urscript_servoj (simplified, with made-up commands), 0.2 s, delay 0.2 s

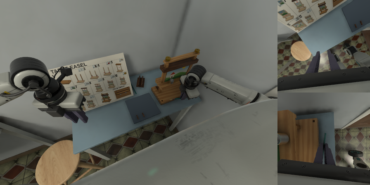R joints 3 59 -17 107 -137 87 126, 390 -450 780, 12 -20 -97, -97 19 -16, 7. L joints 75 37 -78 113 -100 97 52, 401 129 927, 0 0 -100, -38 -92 0, 30. Torso joints 391. Base. Head -23 53. Camera 139 -29 1352, 56 -24 -80, -39 -92 0
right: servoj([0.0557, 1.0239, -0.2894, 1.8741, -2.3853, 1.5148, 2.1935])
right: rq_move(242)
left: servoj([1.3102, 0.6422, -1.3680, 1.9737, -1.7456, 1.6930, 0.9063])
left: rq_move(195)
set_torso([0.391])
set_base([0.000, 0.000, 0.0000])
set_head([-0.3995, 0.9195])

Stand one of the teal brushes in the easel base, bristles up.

right: servoj([-0.2479, 1.1062, 0.0388, 1.9525, -2.2371, 1.2996, 2.3366])
right: rq_move(255)
set_base([0.000, 0.000, -0.0001])
